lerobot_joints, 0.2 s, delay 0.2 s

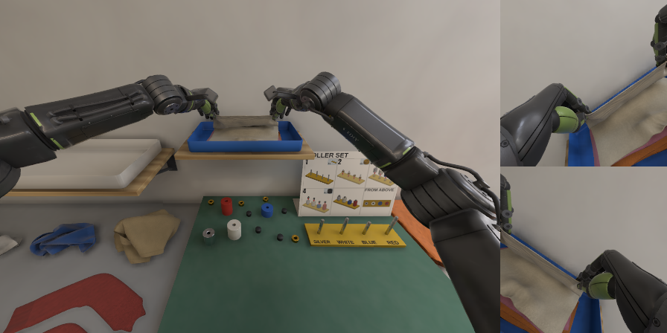R joints 93 24 -61 75 -135 59 -139, 701 -80 450, 53 21 -82, 82 14 56, 0, tips 14 46 124, 22 52 126, 5 51 126, -12 47 122, -28 49 110. L joints 116 33 -101 77 63 -38 55, 701 123 448, 55 -21 -81, -80 14 -58, 0, tips 14 -52 121, 23 -52 126, 3 -48 126, -13 -47 122, -27 -49 109. Torso joints 469. Base. Head 0 32. Camera 112 0 612, 85 0 -52, 0 -100 0
{"right_j1.pos": 93.5, "right_j2.pos": 24.0, "right_j3.pos": -61.0, "right_j4.pos": 74.9, "right_j5.pos": -134.6, "right_j6.pos": 59.3, "right_j7.pos": -138.9, "right_grip.pos": 0, "right_thumb_x.pos": 14.4, "right_thumb_y.pos": 46.5, "right_thumb_z.pos": 123.8, "right_index_x.pos": 22.0, "right_index_y.pos": 52.4, "right_index_z.pos": 126.3, "right_middle_x.pos": 4.6, "right_middle_y.pos": 51.4, "right_middle_z.pos": 126.3, "right_ring_x.pos": -12.5, "right_ring_y.pos": 47.4, "right_ring_z.pos": 122.0, "right_little_x.pos": -27.7, "right_little_y.pos": 49.2, "right_little_z.pos": 109.6, "left_j1.pos": 116.1, "left_j2.pos": 33.4, "left_j3.pos": -100.9, "left_j4.pos": 77.3, "left_j5.pos": 63.3, "left_j6.pos": -38.0, "left_j7.pos": 54.8, "left_grip.pos": 0, "left_thumb_x.pos": 13.9, "left_thumb_y.pos": -51.8, "left_thumb_z.pos": 121.0, "left_index_x.pos": 23.2, "left_index_y.pos": -52.0, "left_index_z.pos": 126.2, "left_middle_x.pos": 2.7, "left_middle_y.pos": -48.4, "left_middle_z.pos": 126.2, "left_ring_x.pos": -12.6, "left_ring_y.pos": -47.2, "left_ring_z.pos": 121.8, "left_little_x.pos": -27.5, "left_little_y.pos": -49.1, "left_little_z.pos": 109.2, "t1.pos": 468.6, "forward.pos": 0.0, "left.pos": 0.0, "turn_left.pos": 0.0, "pan.pos": 0.1, "tilt.pos": 31.5}

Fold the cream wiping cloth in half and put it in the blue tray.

{"right_j1.pos": 90.8, "right_j2.pos": 26.8, "right_j3.pos": -61.4, "right_j4.pos": 81.6, "right_j5.pos": -136.7, "right_j6.pos": 60.6, "right_j7.pos": -135.0, "right_grip.pos": 0, "right_thumb_x.pos": 21.5, "right_thumb_y.pos": 87.8, "right_thumb_z.pos": 96.0, "right_index_x.pos": 18.1, "right_index_y.pos": 24.2, "right_index_z.pos": 111.8, "right_middle_x.pos": 4.8, "right_middle_y.pos": 36.9, "right_middle_z.pos": 118.5, "right_ring_x.pos": -12.5, "right_ring_y.pos": 47.5, "right_ring_z.pos": 121.9, "right_little_x.pos": -27.6, "right_little_y.pos": 49.7, "right_little_z.pos": 109.6, "left_j1.pos": 115.2, "left_j2.pos": 36.2, "left_j3.pos": -101.1, "left_j4.pos": 83.6, "left_j5.pos": 58.6, "left_j6.pos": -39.3, "left_j7.pos": 60.1, "left_grip.pos": 0, "left_thumb_x.pos": 21.3, "left_thumb_y.pos": -84.3, "left_thumb_z.pos": 98.2, "left_index_x.pos": 17.4, "left_index_y.pos": -23.4, "left_index_z.pos": 111.0, "left_middle_x.pos": 5.7, "left_middle_y.pos": -34.1, "left_middle_z.pos": 117.8, "left_ring_x.pos": -12.6, "left_ring_y.pos": -47.8, "left_ring_z.pos": 121.8, "left_little_x.pos": -27.9, "left_little_y.pos": -49.7, "left_little_z.pos": 109.2, "t1.pos": 469.6, "forward.pos": 0.1, "left.pos": 0.0, "turn_left.pos": 0.0, "pan.pos": 0.3, "tilt.pos": 31.6}
